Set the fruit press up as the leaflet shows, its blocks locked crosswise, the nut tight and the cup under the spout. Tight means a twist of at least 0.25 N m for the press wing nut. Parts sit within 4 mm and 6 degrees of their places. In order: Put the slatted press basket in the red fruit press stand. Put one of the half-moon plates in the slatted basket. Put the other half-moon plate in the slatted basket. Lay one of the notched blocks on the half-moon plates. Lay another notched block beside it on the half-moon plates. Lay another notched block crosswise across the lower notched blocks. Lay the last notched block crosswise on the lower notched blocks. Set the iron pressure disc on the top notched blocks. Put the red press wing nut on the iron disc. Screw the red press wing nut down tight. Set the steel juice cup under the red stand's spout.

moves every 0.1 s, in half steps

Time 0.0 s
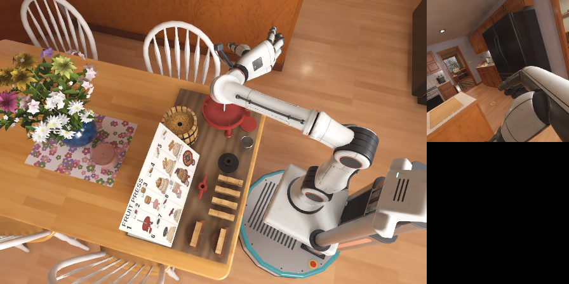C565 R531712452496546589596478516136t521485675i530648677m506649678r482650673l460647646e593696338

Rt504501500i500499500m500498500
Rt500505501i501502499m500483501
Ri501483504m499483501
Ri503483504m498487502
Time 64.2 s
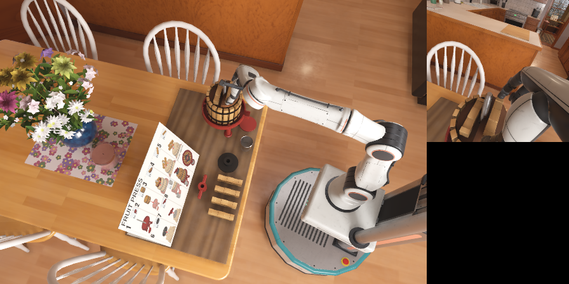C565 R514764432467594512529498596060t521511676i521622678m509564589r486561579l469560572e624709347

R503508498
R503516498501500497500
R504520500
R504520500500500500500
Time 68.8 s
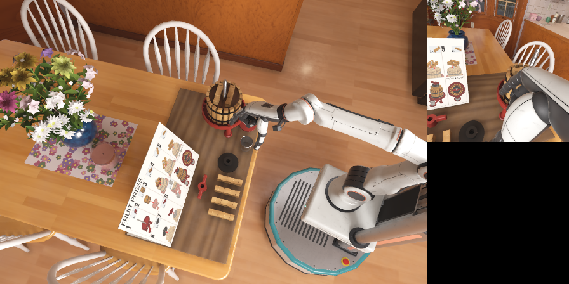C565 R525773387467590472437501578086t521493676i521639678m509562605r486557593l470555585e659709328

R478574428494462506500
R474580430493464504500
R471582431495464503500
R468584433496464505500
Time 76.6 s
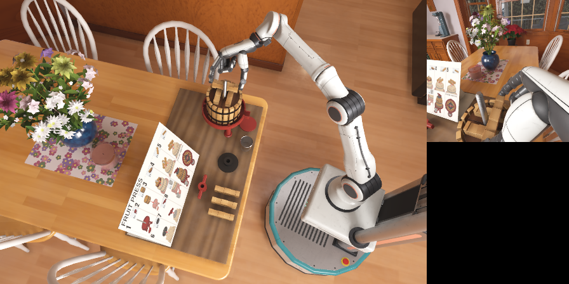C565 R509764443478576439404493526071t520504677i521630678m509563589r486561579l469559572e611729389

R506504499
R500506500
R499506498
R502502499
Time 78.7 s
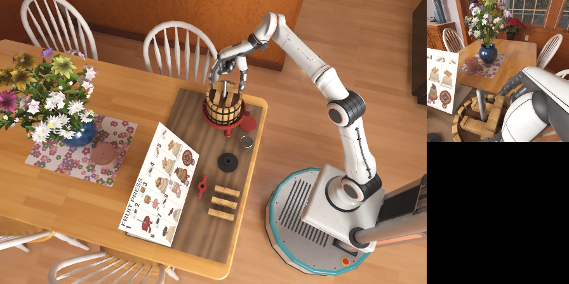C565 R509767443485584448403498525071t522504677i522630678m509563589r486561579l469559572e609728387

R501500493512500498500
R501500497
R502500499502500499500
hold
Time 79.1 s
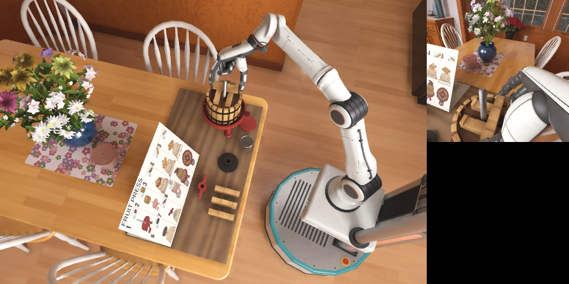C565 R509767443486586452403498526071t523504677i521630678m509563589r486561579l469559572e610726385

hold
Rt499512500i500488501
Rt500504500i500496500
Rt500499500i500501500
Rt500499500i500501500
Rt500498500i500502500
Rt500498500i500502500
R501498497t500494500i500505500m500499502r500499502l500499502
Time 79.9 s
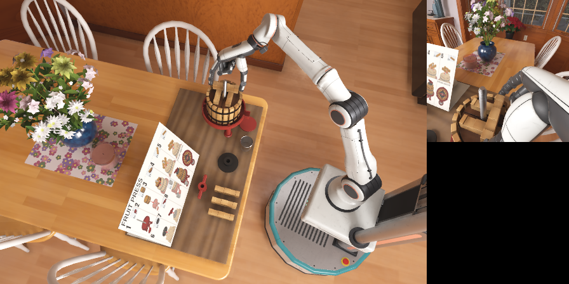C565 R509767443486586452403499526076t523501677i521633678m509563589r486561579l469559572e610726385

Rt499493500i500506500m500499508l500499504
Rt499494500i500505500m500499508r500497508l500498504
Rm500500509r500498506l501498508
R502494499m500500508r500499504
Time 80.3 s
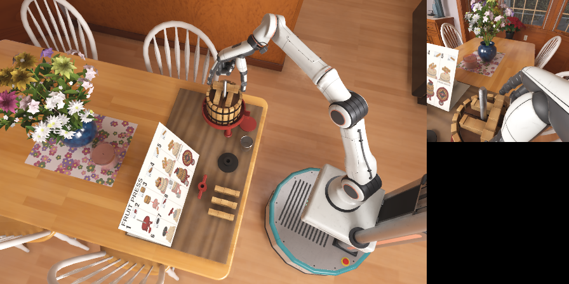C565 R509767443486586452403499526086t522493677i521640678m509562598r486558586l469557578e610726385

R503482501m500500507r500500503l501501504
R504464503r500500503l501500503
R504442495r500500503
R504428482502500499500r500500503
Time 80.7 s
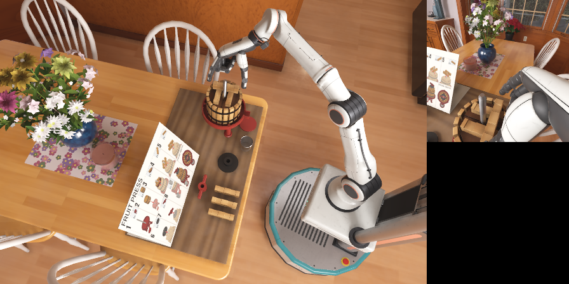C565 R509760443486586452403498526086t522493677i521640678m509562605r486558590l470556584e609727386

R501436449511500496500r500500503l500499501
R500452418524500494500
R497468396530500492500r500499502
R496484390534500490500l501500500
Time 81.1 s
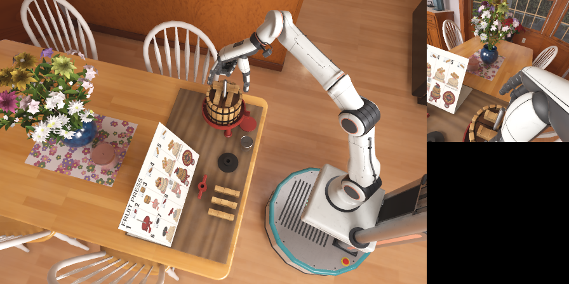C565 R509750428489593465403499526086t522493677i521640678m509562605r486558593l469555585e615717370

R494502387535500489500
R495512384535502489500
R497520383534500490500
R497526387534500490500
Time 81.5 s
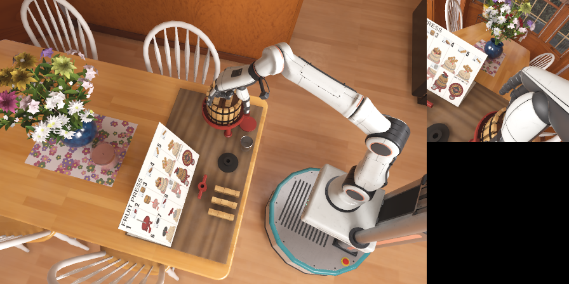C565 R508752407496599487404499527086t522493677i521640678m509562605r486557594l470555585e627708349

R496534390534500490500
R494538391534500490500
R495544393534500490500
R496552395532500491500
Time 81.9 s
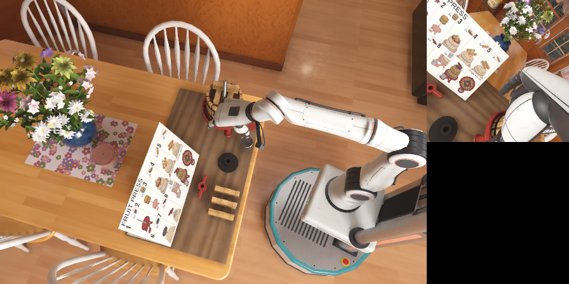C565 R507762382504599516404500527086t522493677i521640678m509562605r486557594l470555585e638707340

R495556400532500491500
R494562403531500490500
R495566404531500490500
R497572408532500491500
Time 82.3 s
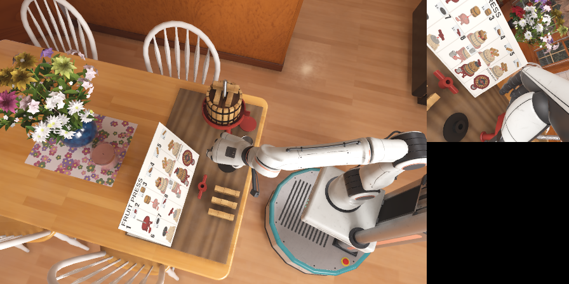C565 R507775361511591540404499527086t522493677i521640678m509562605r486557594l470555585e636707338

R497576412532500491500
R495582418533500489500
R497588424533500489500
R497594429533500489500
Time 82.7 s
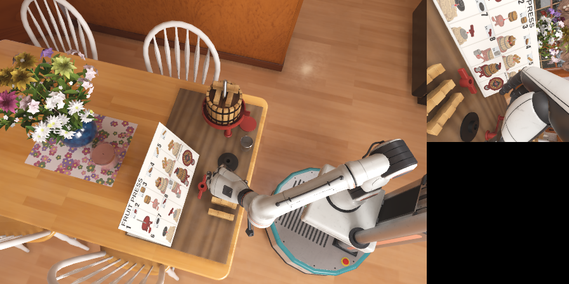C565 R506790346515579559404498527086t522493677i521640678m509562605r486557594l470555585e622709332

R501596444531502490500
R503596460531502490500
R503580480525500491500
R503558498515500494500
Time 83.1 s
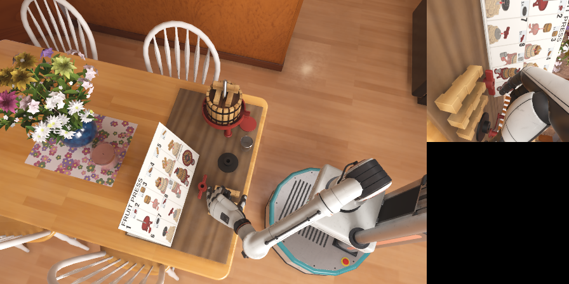C565 R506811335521560577404499527086t522493677i521640678m509562605r486557594l470555585e606716320

R504530507505500497500
R505512504
hold
hold
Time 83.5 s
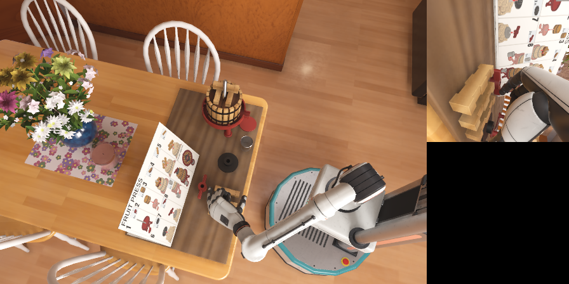C565 R507815336522557579404499527086t522493677i521640678m509562605r486557594l470555585e603718319

hold
hold
R501498502
R502498503
R502500503
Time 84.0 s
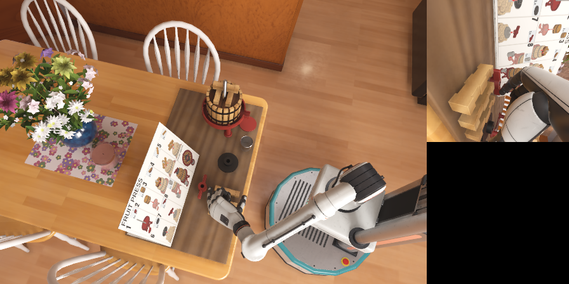C565 R507815336522558579404499527086t522493677i521640678m509562605r486557594l470555585e603718319

hold
hold
hold
R501508511
R503518517502500499500
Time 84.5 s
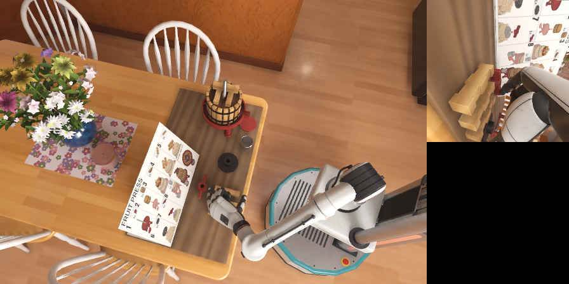C565 R507816337522558579404499527086t522493677i521640678m509562605r486557594l470555585e603718319

R504526519
R503524514
R504514507
hold
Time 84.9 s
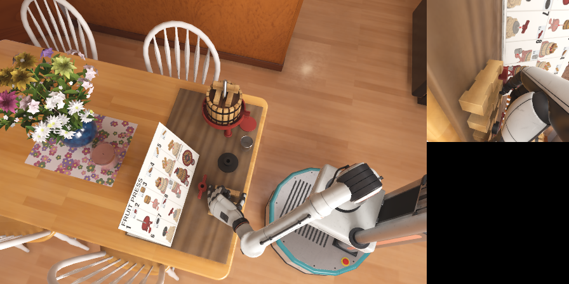C565 R507821340523557579404500528086t522493677i521640678m509562605r486557594l470555585e601719319

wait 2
Rt500502500i500497500
Rt500508500i500492500
Rt500511500i500488500
Rt500511500i500489500
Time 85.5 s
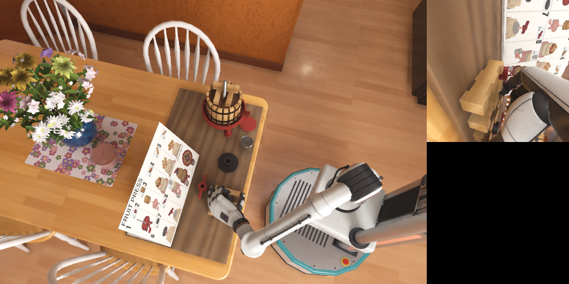C565 R507821340522557579404500527074t522501677i521631678m509562605r486557594l470555585e601719319

Rt499506500i500496500
Rt499504501i500496501m500500499r500500499l500500499
Rt500510501i501490501m500499495r500500496l500500496
Rt501514501i501485501l501500496
R501496502m500500495r500500496l501501496
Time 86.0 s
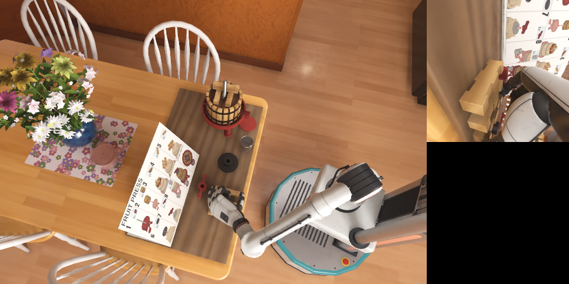C565 R507821340522557579404500527071t522503677i522629678m509562602r486557591l470556582e601719319

R501484502t500515501i500485501m500500495r500500496l501501496
R501466506r500500496
R501446518m500500496r500501496l501501497
R501430534m500500496r500501496l500501497
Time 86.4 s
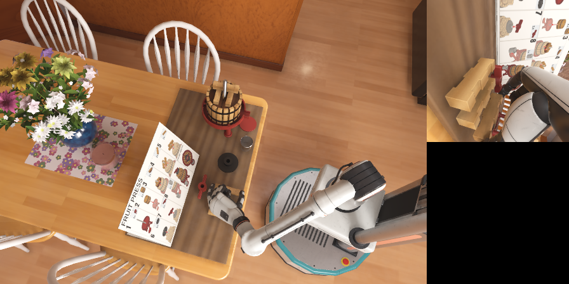C565 R507816341522557579404500527071t522503677i521629678m509561596r486557586l470557578e604717321

R500420550498502501500
R500418562m500501496r499501496l500501497
R499420569498500501500
R499424572497498502500
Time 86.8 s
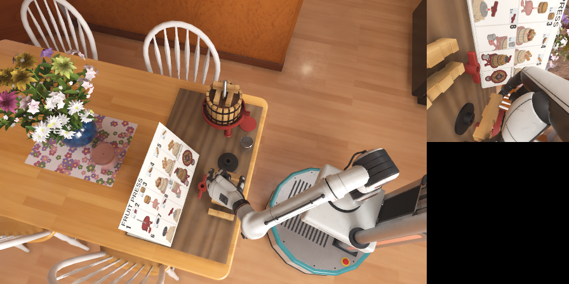C565 R506797354522558578404500528071t522503677i521629678m509563591r486558581l470558574e613712329

R499426576497498502500m500501498r500502499l500501499
R498428579497500502500
R499430581497500502500
R499432581497498502500r499502499
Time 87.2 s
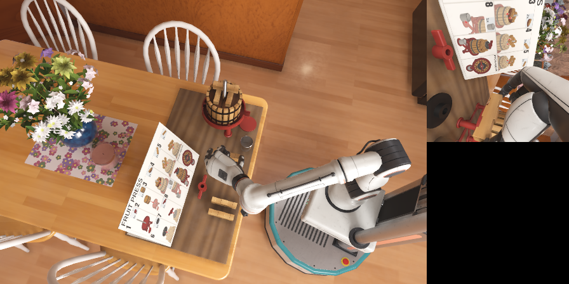C565 R505782371522561576404500527072t522503677i521629678m509564589r486560580l469559573e622709335

R500434582497498502500
R499438585495498503500
R499440590496498505500
R500444591496498505500
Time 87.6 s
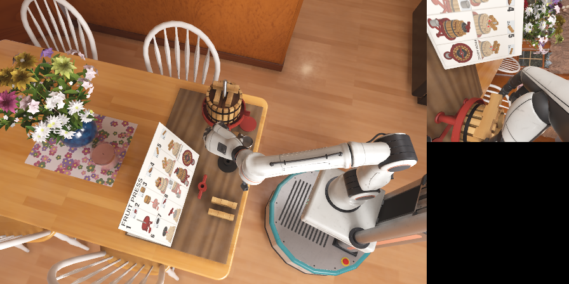C565 R505769389520565574403500526072t522503677i521629678m509564589r485561580l469559573e627708338

R500448594495498503500
R500454594495498503500
R501464596496498505500
R502474598496498505500
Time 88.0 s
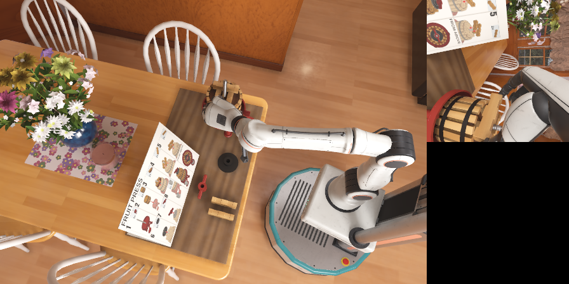C565 R504760410518568571403500525072t522503677i521629678m509564589r485561580l469559573e627708341

R503496592
R506516577499498503500
R507530549
R506530524
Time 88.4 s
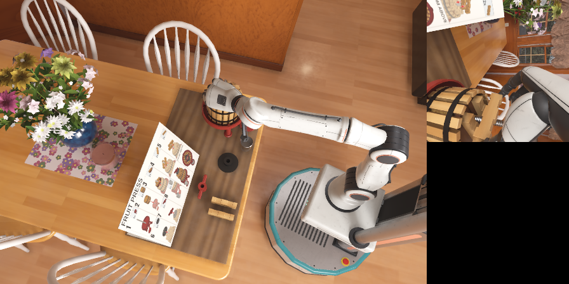C565 R504762426517570569403500524072t522503677i521629678m509564589r485561580l469559573e625708344

R504520507
hold
hold
hold
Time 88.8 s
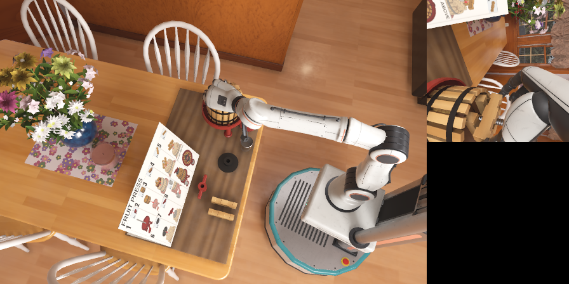C565 R505764427516570570403499524072t522503677i521629678m509564589r485561580l469559573e625708344

hold
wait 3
R502502499
R503504501499502498500
R503506501
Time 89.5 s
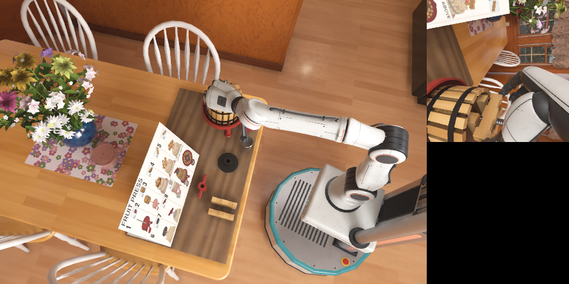C565 R505765427517570569403500525072t522503677i521629678m509564589r485561580l469559573e624708345

R503504501
R503504501
R503502501
R504502503
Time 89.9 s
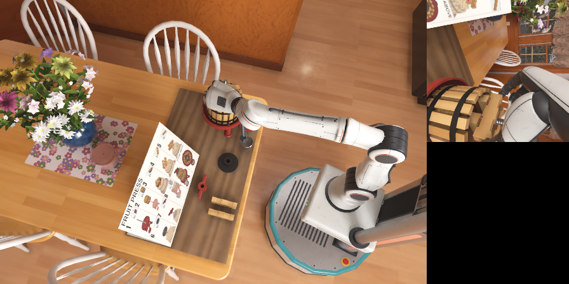C565 R505766427518570569403500525072t522503677i521629678m509564589r485561580l469559573e624708345

hold
R504498503
R503500501
R503500501
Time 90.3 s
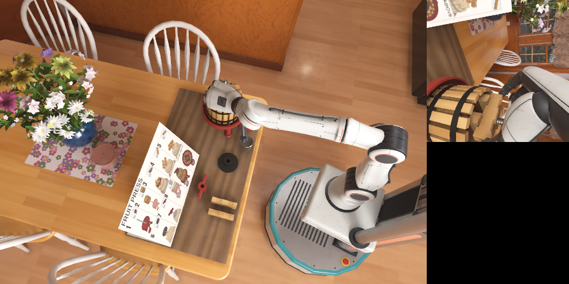C565 R505767428518570569403500525072t522503677i521629678m509564589r485561580l469559573e624708345

hold
hold
R501498502
R501498502501500502500
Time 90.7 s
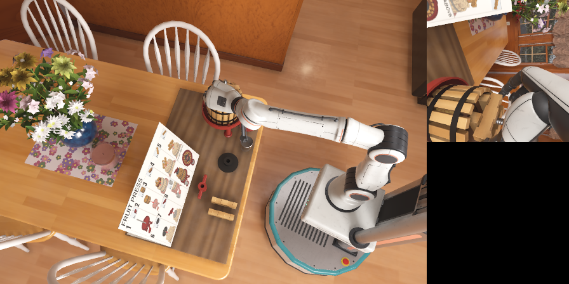C565 R505767428518570569403500525072t522503677i521629678m509564589r485561580l469559573e624708345

R502502499509500500500
R502504495517500497500
R500506491520500496500
R501506493519500494500
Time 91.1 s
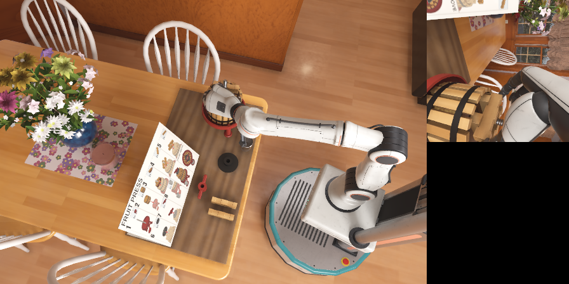C565 R505767427518562576403499525072t521503677i521629678m509564589r485561580l469559573e624708344

R500504496513500495500
R502500499
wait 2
Rt501511500i501489500
Rt500504500i500496500
Rt500499500i500501500
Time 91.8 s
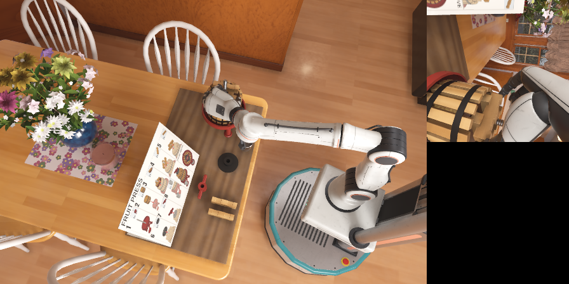C565 R505768427520557579403500524072t521503677i521629678m509564589r485561580l469559573e623709344

Rt500499500i500501500
Rt500498500i500502500
Rt500498500i500502500
Rt500494500i500507500m500499503r500499502l500499502
Rt500494500i500507500m500499508r500500505l500500504
Rm500497510r500498505l501497507
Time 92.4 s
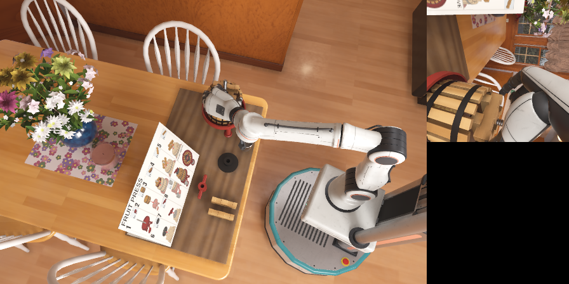C565 R505768427520557579403500524084t521495677i521638678m509562595r486560583l469559576e623709344

Ri500502500m500499510r500497509l501499504
R502496499m500500508r500498507l501497505
R501482493r500499507l501498504
R499464487498500501500m500501503r500500503l501498504
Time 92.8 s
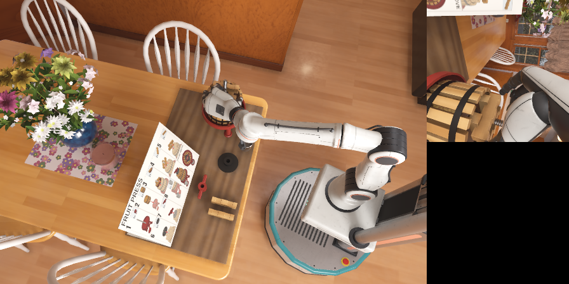C565 R504765426520557579403500524085t521494677i521640678m509562604r486557592l470555582e623708344

R501446477489500504500t500499500r500500502l501500503
R505440468479502507500r500500501
R509444458471502509500
R513462449465500511500
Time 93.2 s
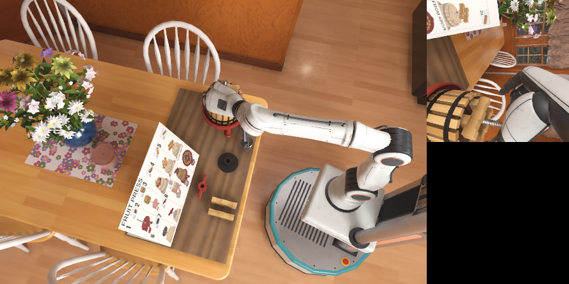C565 R505756419518568571403499525087t521493677i521640678m509562605r486557594l470555584e627708343

R517478445460500511500
R518488442460500511500
R517502440462502510500
R516510438463502511500
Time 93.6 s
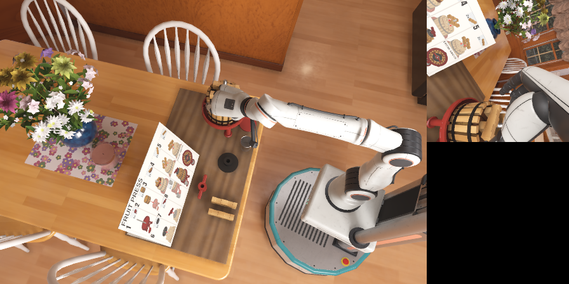C565 R508755403511588546403498526087t521493677i521640678m509562605r486557594l470555584e632707341

R515520437460500511500
R515526437458500512500
R512536436460502511500
R511542434460502511500
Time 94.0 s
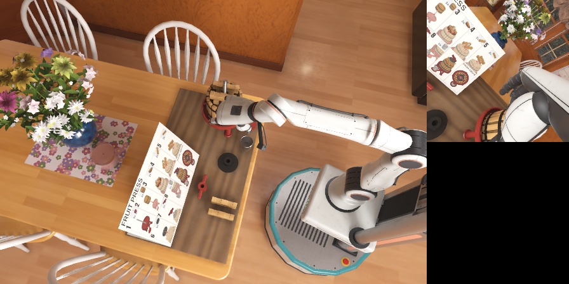C565 R510760389504597523404498527087t521493677i521640678m509562605r486557594l470555584e639706340

R509548431460500511500
R507554430460500511500
R505560431460502511500
R504566429460502511500
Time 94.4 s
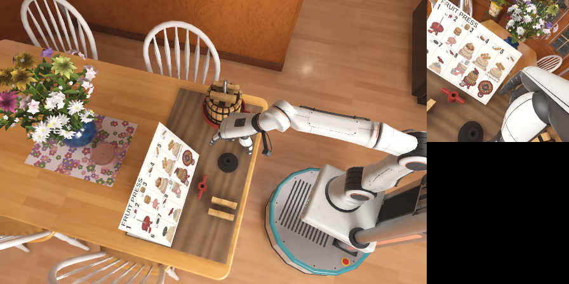C565 R510773370495599491404498528087t521493677i521640678m509562605r486557594l470555584e644706338

R501570428460500511500
R500574429460500511500
R498578430460502511500
R495582429461502512500
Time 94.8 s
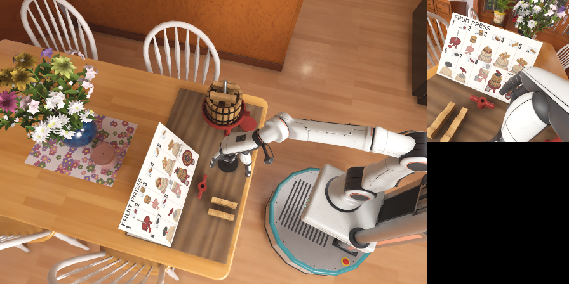C565 R509789353488592464404499528087t521493677i521640678m509562605r486557594l470555584e645706338

R494584432461500512500
R495580441465502511500
R493580447466502510500
R492578452466502510500
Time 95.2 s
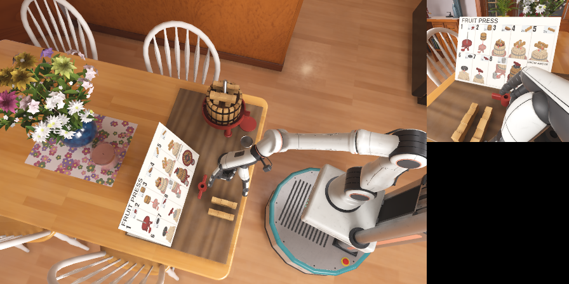C565 R507803340482581444404499529087t521493677i521640678m509562605r486557594l470555584e638707340

R494568464473502508500
R497552479483502507500
R500530488
R503514496496502500500
